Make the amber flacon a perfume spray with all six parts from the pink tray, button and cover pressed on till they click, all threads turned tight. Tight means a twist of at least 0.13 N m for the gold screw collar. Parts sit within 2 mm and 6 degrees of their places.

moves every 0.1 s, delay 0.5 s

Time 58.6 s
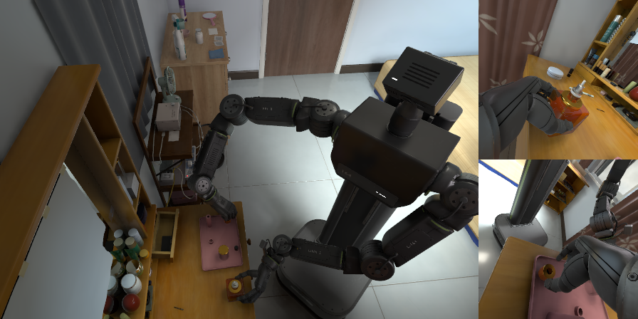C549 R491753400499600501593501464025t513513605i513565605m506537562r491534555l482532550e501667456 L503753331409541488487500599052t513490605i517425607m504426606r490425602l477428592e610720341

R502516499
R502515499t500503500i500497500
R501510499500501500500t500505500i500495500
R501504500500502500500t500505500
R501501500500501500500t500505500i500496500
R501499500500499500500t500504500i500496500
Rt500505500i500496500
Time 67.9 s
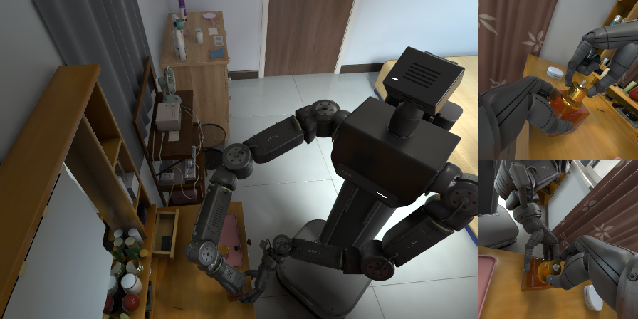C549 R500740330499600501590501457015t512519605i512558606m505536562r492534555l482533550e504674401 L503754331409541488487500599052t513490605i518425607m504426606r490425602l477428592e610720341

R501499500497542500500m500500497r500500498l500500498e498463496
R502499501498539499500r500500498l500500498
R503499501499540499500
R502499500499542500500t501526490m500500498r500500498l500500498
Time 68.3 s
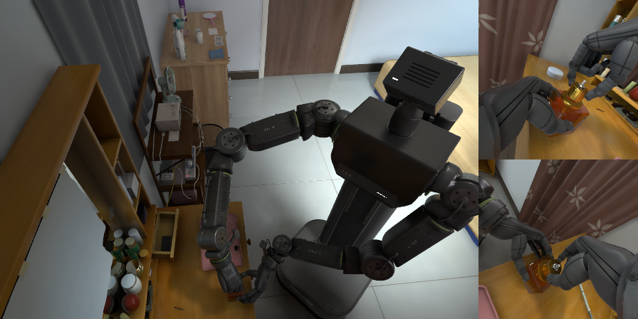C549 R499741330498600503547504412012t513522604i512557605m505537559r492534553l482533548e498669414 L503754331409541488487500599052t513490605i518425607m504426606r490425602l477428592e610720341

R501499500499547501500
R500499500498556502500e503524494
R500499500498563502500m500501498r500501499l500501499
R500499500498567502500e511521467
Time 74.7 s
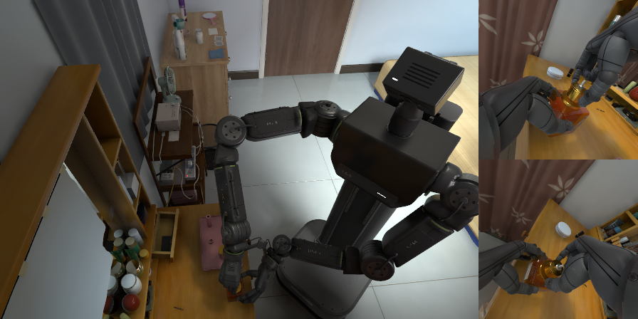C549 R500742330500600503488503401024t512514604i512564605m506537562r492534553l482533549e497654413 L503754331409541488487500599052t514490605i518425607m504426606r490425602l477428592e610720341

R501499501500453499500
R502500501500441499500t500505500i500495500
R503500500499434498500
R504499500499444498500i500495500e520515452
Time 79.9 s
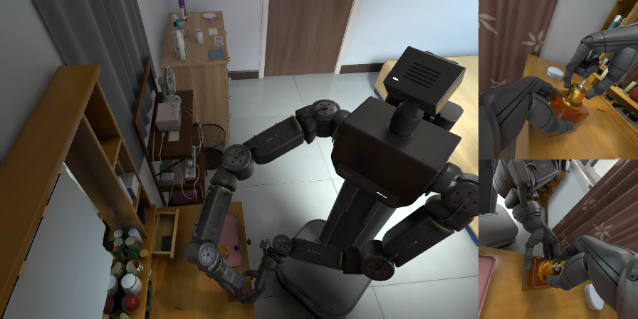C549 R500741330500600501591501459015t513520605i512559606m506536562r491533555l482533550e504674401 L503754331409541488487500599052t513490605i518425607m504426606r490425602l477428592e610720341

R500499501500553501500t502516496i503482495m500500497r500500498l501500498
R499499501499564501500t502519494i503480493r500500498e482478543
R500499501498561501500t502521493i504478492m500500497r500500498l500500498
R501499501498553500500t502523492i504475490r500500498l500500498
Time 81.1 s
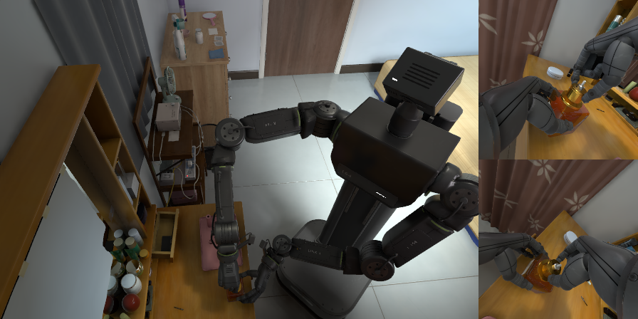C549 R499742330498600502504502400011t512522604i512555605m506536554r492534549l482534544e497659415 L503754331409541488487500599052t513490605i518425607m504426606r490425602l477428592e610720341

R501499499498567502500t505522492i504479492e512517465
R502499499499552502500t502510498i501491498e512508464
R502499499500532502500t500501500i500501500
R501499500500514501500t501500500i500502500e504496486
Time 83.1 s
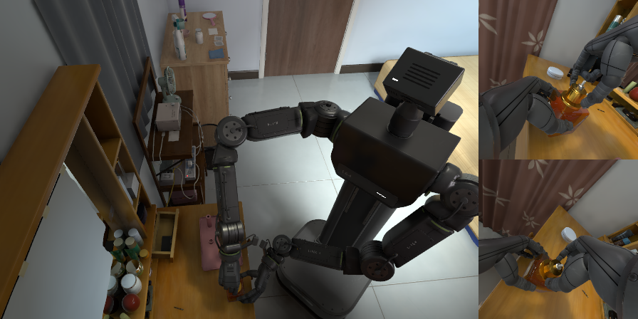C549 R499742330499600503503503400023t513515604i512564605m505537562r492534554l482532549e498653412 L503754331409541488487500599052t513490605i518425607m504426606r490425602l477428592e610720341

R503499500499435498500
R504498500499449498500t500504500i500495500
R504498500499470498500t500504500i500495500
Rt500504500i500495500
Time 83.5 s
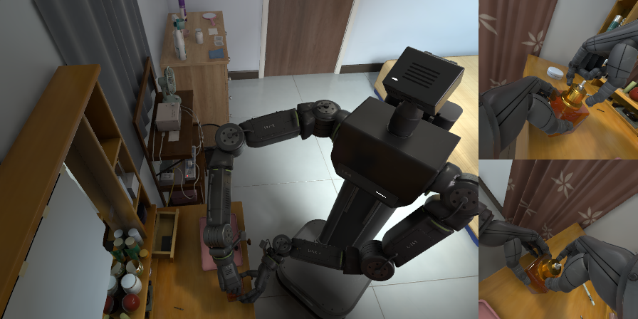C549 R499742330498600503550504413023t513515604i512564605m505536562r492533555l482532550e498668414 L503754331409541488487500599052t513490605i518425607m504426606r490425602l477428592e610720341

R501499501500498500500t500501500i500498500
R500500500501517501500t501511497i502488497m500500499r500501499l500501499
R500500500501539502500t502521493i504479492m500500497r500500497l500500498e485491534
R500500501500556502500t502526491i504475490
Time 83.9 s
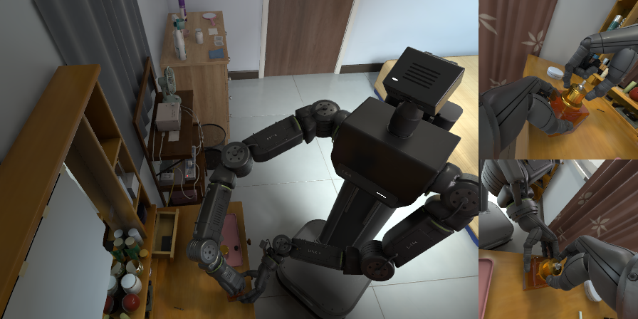C549 R500742330499600501589501454016t513519604i513560605m505536562r492533555l482532550e503674404 L503754331409541488487500599052t513490605i518425607m504426606r490425602l477428592e610720341

R500499501499564501500t503525491m500500497r500500498l501500498e483476544
R501499501498558500500t504525491i502475490m500500497r500500498l501501498
R502499501497547500500i503475490r500500498e492466512
R502499500497537500500t505525491m500500497r500500498l500500498
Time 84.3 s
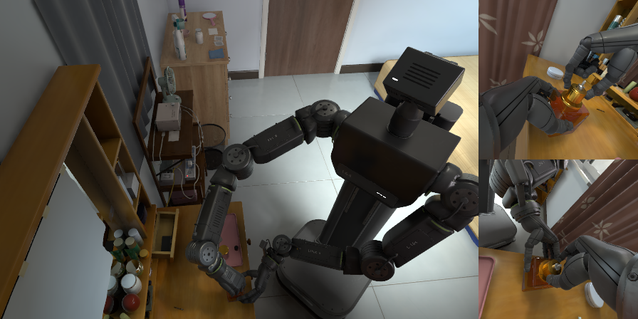C549 R500742329499600502587501451013t513521604i513557605m505536562r492534555l482533549e504675402 L503754331409541488487500599052t513490605i518425607m504426606r490425602l477428592e610720341

R503499501498533500500t508525491r500500498l500500498e501456485 Le499501500
R502499501499532500500
R503499501500533499500t510526490i501477490m500500498r500500498l500500498
R503499501499535500500
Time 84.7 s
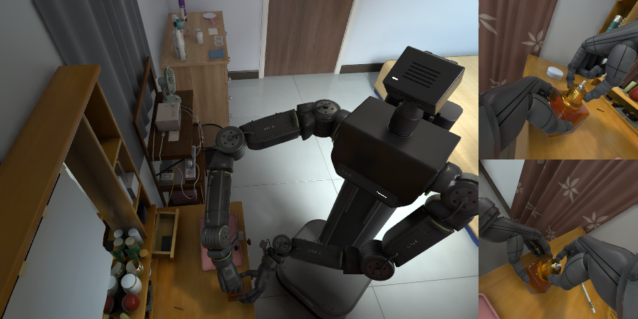C549 R499742330498600503537503407011t510523604i519556605m505536558r492534552l483533547e498668415 L503753331409541488487500599052t513490605i518425607m504426606r490425602l477428592e610720341

R501499500499538501500e499521507
R500499500498546501500i504477491m500501499r500501499l500501499
R500499499498556501500e504523490
R501499499498564502500
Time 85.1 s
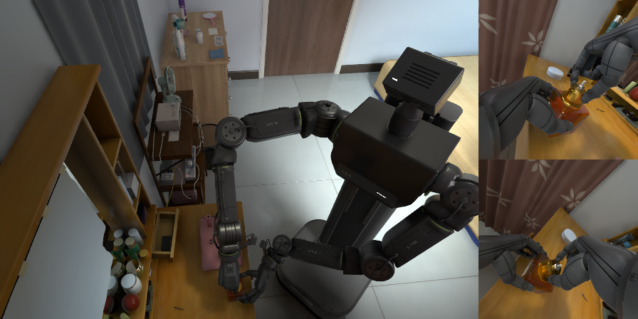C549 R499742330499600502499502400011t510522604i515555605m505536555r492534550l482533545e497655413 L503753331409541488487500599052t513490605i518425607m504426606r490425602l477428592e610720341

R503499498499566502500t505522492i499479492l500501500e512517465
R503499499499552502500t504510498i498490497
R502499499500531502500t502500500i500501500l500499500e509505475
Rt502500500i502502500l500499500
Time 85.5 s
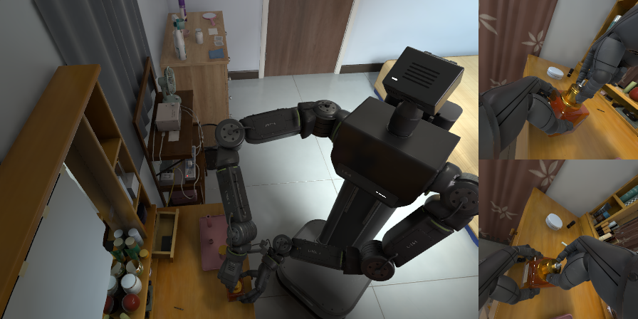C549 R499742331500600502455502411012t513522604i515556605m505537553r492534548l482534543e497659415 L503753331409541488487500599052t513490605i517425607m504426606r490425602l477428592e610720341

R501499500500502501500t502499500i501502500
R501499499500483500500t503499500i501503500
R501499499501461499500t503497500i501505501m500500501r500500501e491489523
R500499500501444499500t502495500i499506501m500499504r500498502l500500501
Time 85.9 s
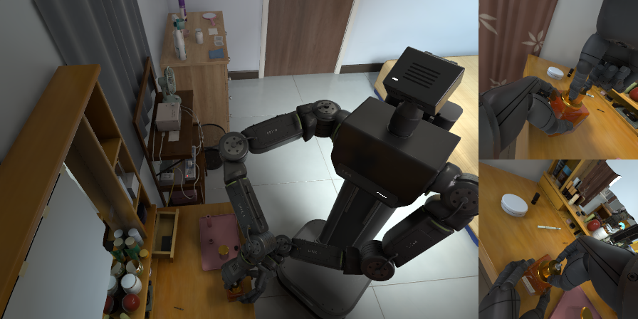C549 R499742330500600501409500458014t511520604i514556605m505537553r492534548l482535543e500666407 L503753331409541488487500599052t513490605i517425607m504426606r490425602l477428592e610720341

R501500500501436499500i497503500m500499506r500499505l501499504e491481526
R501499501500441499500t500498500i497502500m500499506r500500504
R501499500499449500500m500500505r500500503
R502499500499457499500t500501500i499501500r500500502e502471491 Lt500458486i500512500m500521495r500507501e499500501
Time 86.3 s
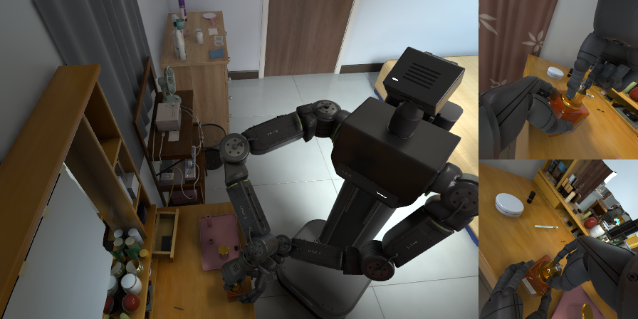C549 R499742330499600501411500454018t512518605i516559605m505537553r492534548l482534543e501665405 L503754331409541488487500599052t513490605i517425607m504426606r490425602l477428592e610720341

R501499500500462499500l500500501e506467480
R499497499499468500500m500500501r499500502l500500501e504482486
R498496497499472501500l500500501 Lr500505500
R499497498499474501500l500500502
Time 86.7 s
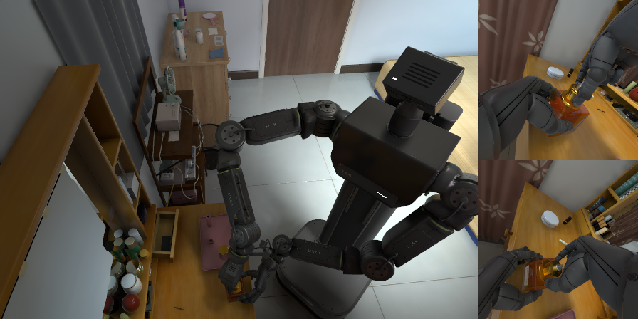C549 R500742330500600503459502409024t513514605i514563606m505536560r492534552l482533547e498660413 L503754331409541488487500599052t513490605i517425607m504426606r490425602l477428592e610720341

R501499500499474499500r500501501e496543518
R502499501500474499500
R501500501500465499500l500500501
R502499500500451499500t500501500i500498500
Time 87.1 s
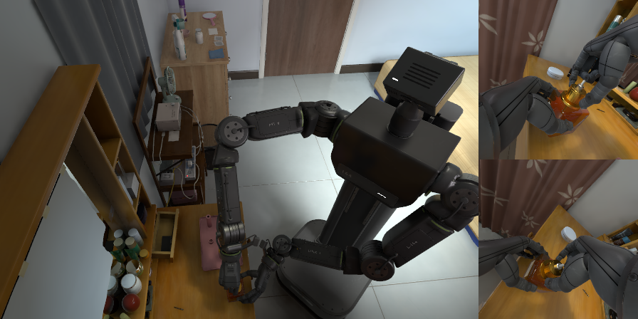C549 R499742330499600502501502400023t513514604i513564606m505536562r492533554l482533548e498651410 L503754331409541488487500599052t513490605i518425607m504426606r490425603l477428592e610720341

R502500500500440499500t500505500i500494500
R503499500500435498500
R504499500499448498500t500505500i500494500e520513453
R504498501499468498500t500504500i500498500e514505468
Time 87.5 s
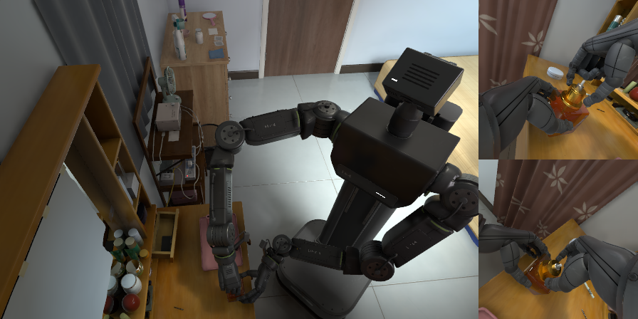C549 R499742330499600502531502405023t513514604i513564606m505536562r492534556l482533550e497661415 L503754331410541488487501599052t513490605i518425607m504426606r490425603l477428592e610721341

Rt500504500
Rt499502500i500495499
Rt501511497i502484496m500500499r500500498l500500499
Rt502521493i504475491m500500497l501500498
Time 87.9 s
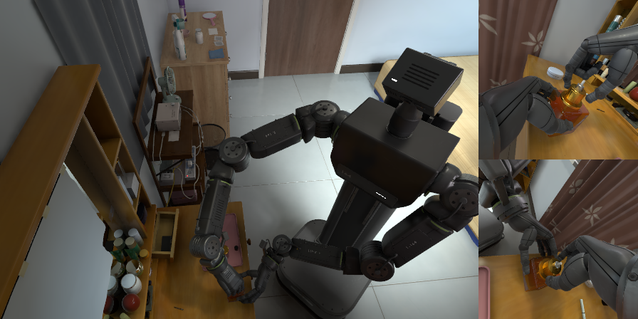C549 R499742329499600502582502443017t513518605i513560606m505536562r492534556l482533550e501672407 L503754331410541488487501599052t513490605i518425607m504426606r490425603l477428592e610721341

R501500500501507501500t502526490i504472488r500500497
R500500500500526502500i503473489m500500497l501501498
R500500501500547502500t503526490i501473488m500500497r500500498l501500498
R499499501499561502500t505526490r500500498l500500498e481481546
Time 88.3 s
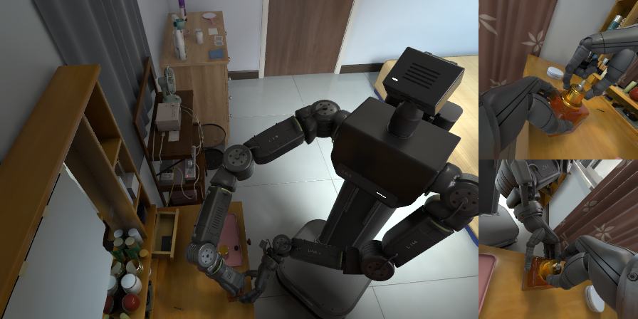C549 R500742330500600501592500460015t513520605i513558606m505536562r492534556l482533550e504673400 L503754331410541488487501599052t513490605i518425607m504426606r490425603l477428592e610720341

R499499501499563501500m500500497r500500498l500500498
R500499500498556500500
R501499500497547500500i503473489m500500497r500500498l500500498e495460503
R502499501497540500500e498461493
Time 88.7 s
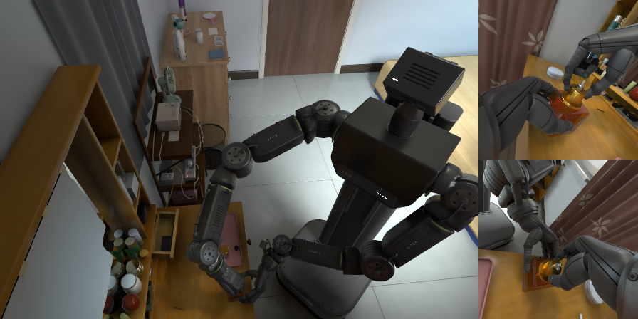C549 R500742329498600502580503440012t511522604i515556606m505536558r492534552l483533547e501672407 L503753331409541488487500599052t513490605i518425607m504426606r490425603l477428592e610720341

R503500501498537499500e499480497 Le500501500
R503500501499540499500m500501499r500501498l500501499
R502500500499544500500
R500499500499551501500
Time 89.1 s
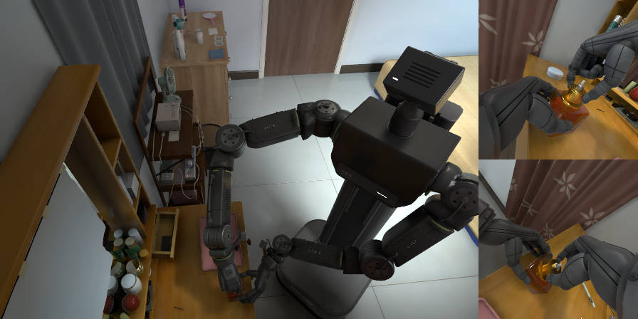C549 R499742330498600503531504405012t514522604i514556605m505536555r492534551l482533545e498665415 L503753331409541488487501599052t513490605i518425607m504426606r490425603l477428592e610720341

R500499500498559502500t506526491r500501499l500501499
R500499500498553502500
R500499499498535502500
R500499499499517501500
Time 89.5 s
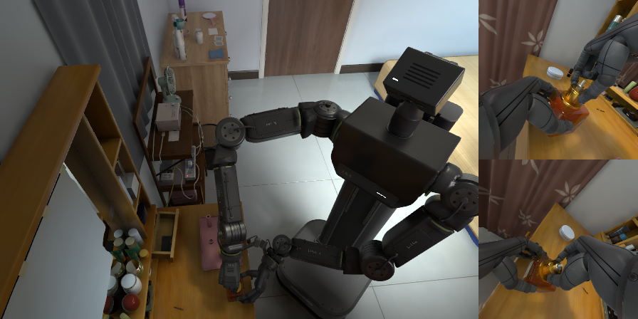C549 R500742330500600503487503401012t512522604i514556605m505537553r492534548l482534544e497657415 L503754331409541488487500599052t513490605i518425607m504426606r490425603l477428592e610720341

hold
hold
hold
R501499500500502500500t504521493i502481493 L501502500t498461488i500510501m500520496r501505500
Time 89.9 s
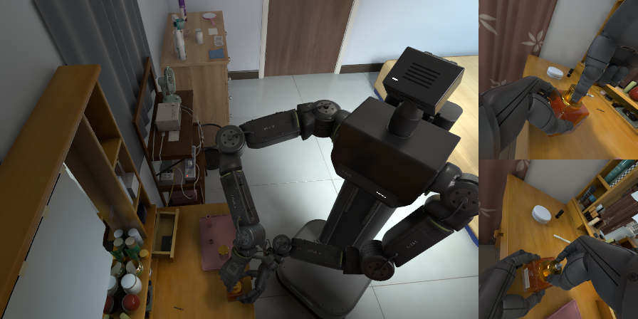C549 R499742330500600502434501425013t513521604i514556605m505537553r492535547l482535543e498666415 L503754331409541488487500599052t513490605i518425607m504426606r490425603l477428592e610720341

Rt501507498i500493498 L501503500t498465490i500508501m500519497e497498498
Rt500499500i500501500 Lt497468492i500506501m500518497r501504500e497497497
R501499499501496500500t500499500i501501500 Lt497470492i500505500m500517497
R501500499501477500500t500499500i501501500e497491507 Lt496471493i500505500
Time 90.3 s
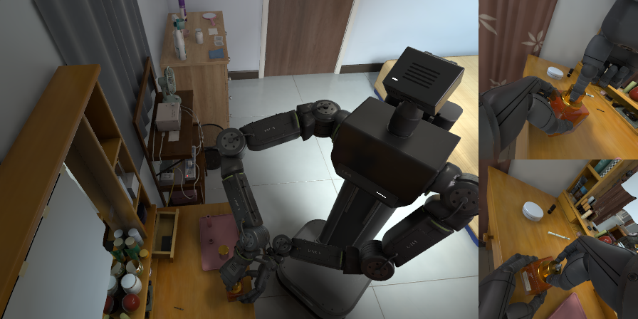C549 R499742330499600501428500431013t513520605i514555605m505537553r492535547l482535543e498668414 L503754331409541488487501599052t513490605i518425607m504426606r490425603l477428592e610720341

R501500500501457500500t500498500i501502500 Lt496472494i500504500m500516497
R501500500501447499500t500495500i500506500m500500501r500500501l500500501 Lt496473495r500504500
R501499500500446499500i500507500m500499505r500498503l501498502e497473500 Lt496474495i500503501
R501498499500450499500t500497500i499505500m500499506r500499505l500498504
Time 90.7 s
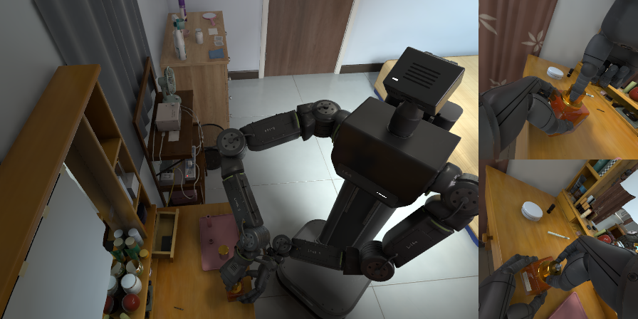C549 R499742330499600501427500432016t513518605i513556606m505537553r492535547l482535543e499668413 L503754331409541488487501599053t513490605i518424607m504426606r491425603l477428592e609720341

R499497498499456500500t500500499m500499506r500499503l500499503e501483490
R498497497498461500500t500501500m500500505r500500502l500500502e500511502 Lt496475495r500503500e499500501
R498497498498463500500r500500502l500500501 Lm500515498
R500499500500457499500l500500501
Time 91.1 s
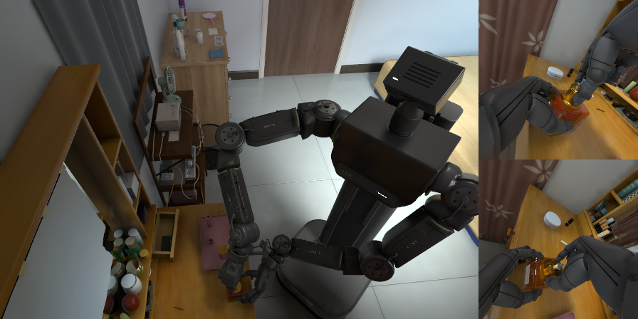C549 R500742330499600503464502407022t513515605i514561606m505537554r492535548l482535543e497664416 L503754331409541488487501599053t514490605i518424607m504425605r491425603l477428592e609719340

R501499500500447498500l500500501
R504499500500438498500t500505500i500495500r500500503l501500503
R504499499499433497500
R504498500499443498500t500505500i500494500
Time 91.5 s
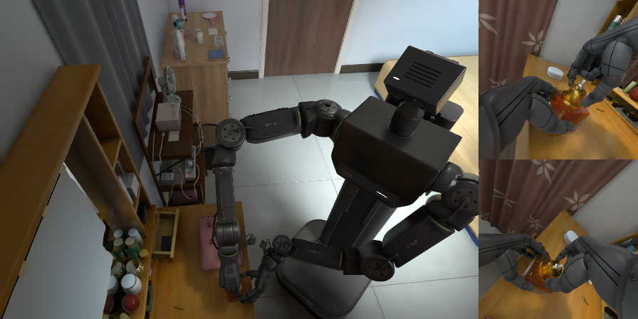C549 R499742330498600503514503401024t513514604i513564606m505536561r492534552l482533547e497659415 L503754331409540488487500599054t514491605i518423607m504426605r491425603l477428592e609719340

R504498500499464498500t500505500i500494500
Rt500504500i500494500
R501500501500494500500t499500500
R501500500500508501500t500509498i501491498r500500499l500500499
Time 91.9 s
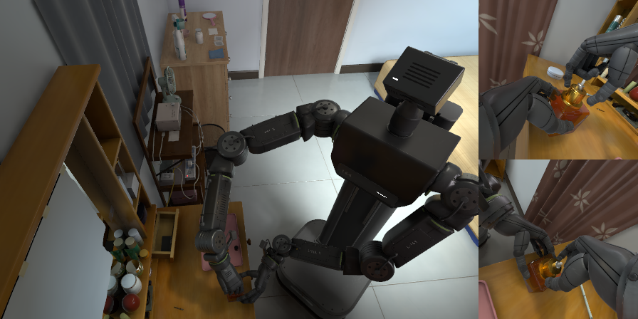C549 R499742330498600503567504426020t513516605i513562606m505536562r492534555l482533549e499671412 L503754331409541488487500599054t514491605i518423607m505426605r491425603l477428592e609720340

R500500500500527501500t501518495i503483494m500500498r500500497l500500498e488493524
R500500501500544501500t502526491i504476490m500500497
R499499501500554501500t503526490i504476490l500500498
R500499501499556501500t505526490i504475489m500500497r500500498l501500498
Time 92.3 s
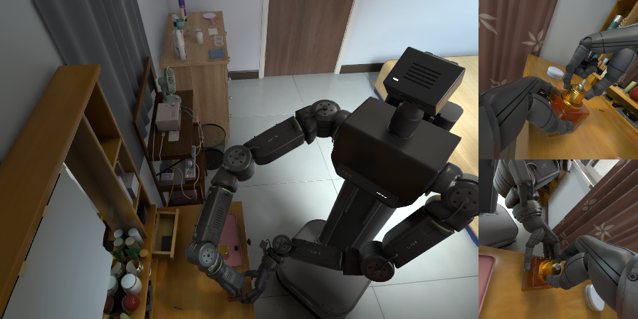C549 R500742330500600501591501459015t513519605i512557606m505536562r492534556l482533550e505675401 L503754331409541488487500599054t514491605i518423607m505426605r491425603l477428592e609720340

R500499501498554500500r500500498e489472524
R501499501498548500500m500500497r500500498l500500498
R502498501498533499500r500500498l500500498
hold
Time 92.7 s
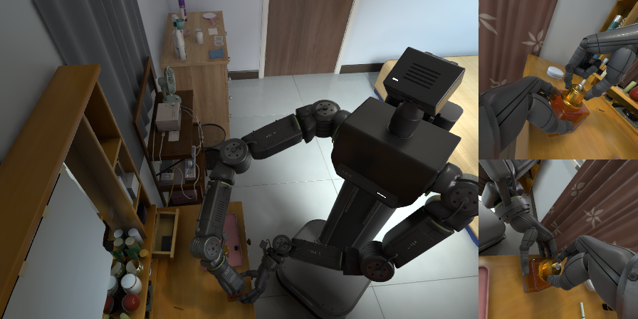C549 R500742329498600502574503433012t511521604i513555605m505536560r492534553l482533548e502674407 L503754331409541488487500599054t514491605i518423607m505426605r491425603l477428592e609720340

Rt509526491i504476490m500500498r499500498l500500498
hold
Rt512525491i503476490m500500498r500501498l500501499
hold
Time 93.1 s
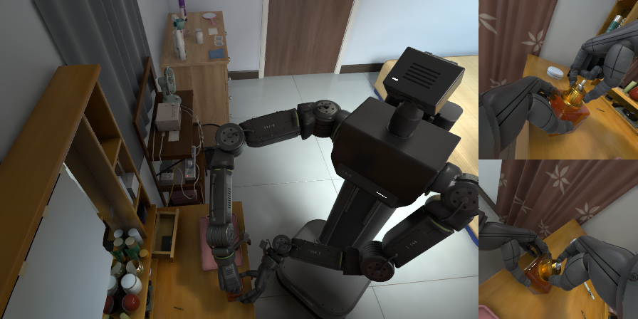C549 R499742330498600502520502402011t508522604i513555605m505536556r492534551l482533546e497663416 L503754331409540488487500599054t514491605i518423607m505426605r491425603l477428592e609720340

R502499500500508501500
R502499501500520501500t512525490m500501499r500501499l500501499e500498500
R503499500500532500500e500511508 L501503499e496497498
R502499500500542500500
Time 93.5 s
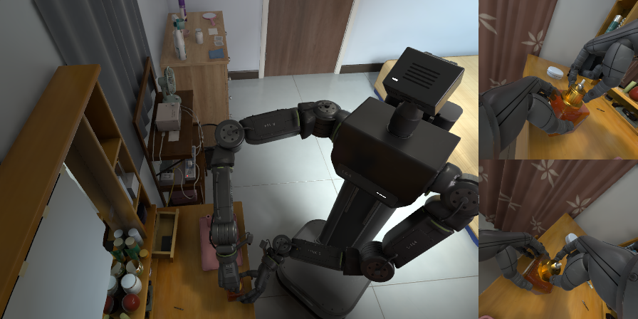C549 R499742330499600501514501401010t508523604i518555605m505536555r491534549l482533544e497661416 L503754331409541488487500599054t514491605i518423607m505426605r491425603l477428592e609720340

R500499500499547501500t515525490r499501499
R500499499498538502500
hold
R503499497t506523492i504478490
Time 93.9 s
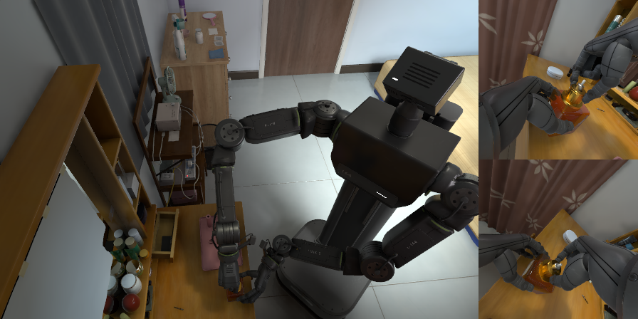C549 R499742330499600502502502400011t507523604i514555605m505537553r492535548l482534543e497660416 L503754331409541488487500599054t514491605i518423607m505426605r491425603l477428592e609719340

Lt500475495i499509501m499513499r499502500
R505499496500501500500
R504500498i503484492
Rt504508497
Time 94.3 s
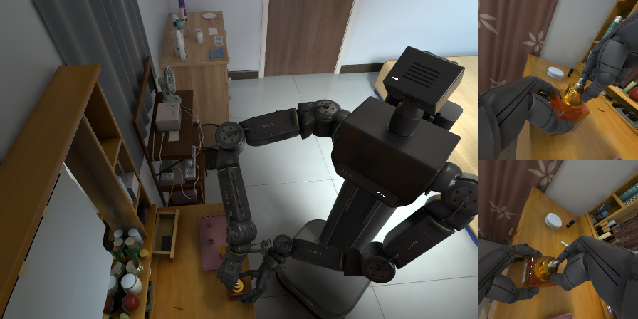C549 R499742331499600502458501409005t509527602i514550604m505537553r491536547l482535543e497667419 L504754331409540488487500599054t515490605i518422607m505425605r491425603l477428592e609719339

Rt504506498i503486493
R503501500500501500500t503494503i500498499m500500503r500500502l501499502
Rt504478506i499515503m500499504r501497505l501499504
R504500500500500500500t504472506i498521503m500499508r500498507l501498506 Lt496475495r500503500
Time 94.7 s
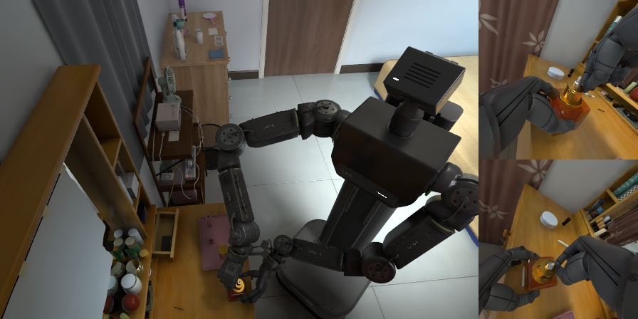C549 R499742330499600501453500412000t511542598i514543602m505537553r491536547l482535543e498668419 L504754331409540488487500599053t517490605i517424607m505426605r490425603l477428592e610719339

R504501500501498500500t505473505i499519502r500499506l500499505
Rt506471504
Rt507470503m500501502r500500502
Rt508469502l500500501 Lt498474495m499512498
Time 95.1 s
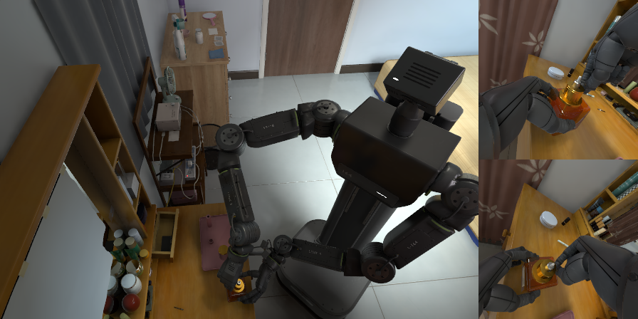C549 R499742330499600501452500412000t508540599i514544603m506537554r491536548l482534544e498668419 L504754331409540488487501599053t517490605i517424607m505425605r490425603l477428592e609719339

Rt506486500
Rt499504500
R502498500t497511500
Rt497510500
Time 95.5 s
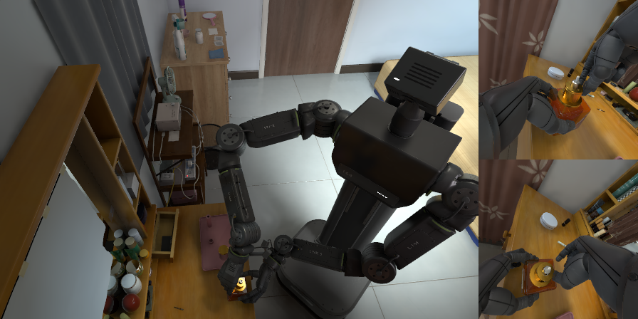C549 R499741329499600502453501412015t509523603i513565606m506536561r492534555l482533549e498668418 L504754331409540488487500599053t517491605i517425607m505426605r490425603l477428592e610719339

Rt498506500
hold
hold
hold
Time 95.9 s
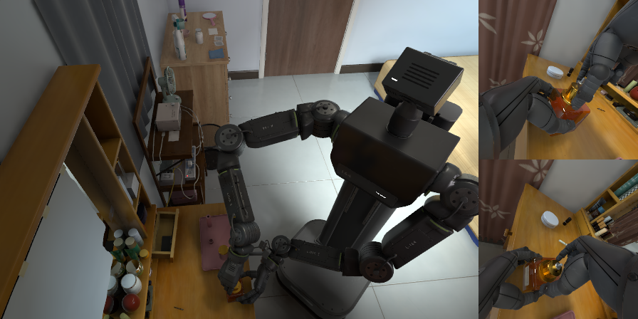C549 R499742330499600502454501411034t515505604i513565606m506537562r492534555l482533550e497668419 L503754331410541488487501599053t517491605i517424607m504426605r490425602l477428592e608719339

R502500500500481499500
R503500500501462499500
R502499500500451499500
R500497499499452500500
R499496497498455500500
